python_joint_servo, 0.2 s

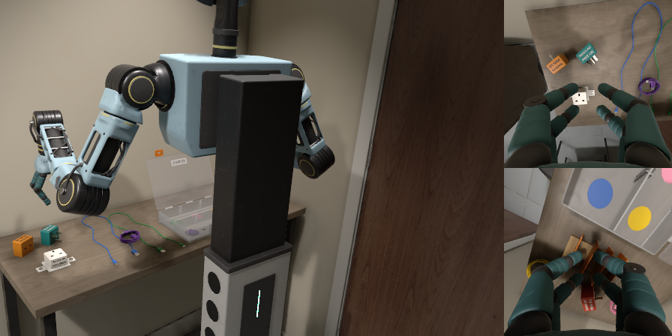R joints -20 25 7 116 26 -96 -29, 317 -341 845, 0 1 -100, 83 55 0, 13, tips 19 -15 131, 19 15 131, -19 15 131, -19 -15 131. L joints -2 24 8 116 26 -115 94, 375 344 934, 0 0 -100, 0 -100 0, 26, tips 19 21 131, 19 -21 131, -19 -21 131, -19 21 131. Torso joints 810. Base. Camera -855 647 1465, 72 -61 -33, -62 -78 8
right.servo_j([-0.352, 0.435, 0.129, 2.026, 0.460, -1.683, -0.502])
right.gripper.move(0.013)
right.move_thumb(0.019, -0.015, 0.131)
right.move_index(0.019, 0.015, 0.131)
right.move_middle(-0.019, 0.015, 0.131)
right.move_ring(-0.019, -0.015, 0.131)
left.servo_j([-0.039, 0.413, 0.147, 2.033, 0.460, -2.012, 1.636])
left.gripper.move(0.026)
left.move_thumb(0.019, 0.021, 0.131)
left.move_index(0.019, -0.021, 0.131)
left.move_middle(-0.019, -0.021, 0.131)
left.move_ring(-0.019, 0.021, 0.131)
torso.move(0.810)
base.move(0.000, 0.000, 0.000)

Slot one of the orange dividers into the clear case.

right.servo_j([-0.390, 0.364, 0.191, 2.029, 0.406, -1.676, -0.341])
left.move_thumb(0.019, 0.022, 0.131)
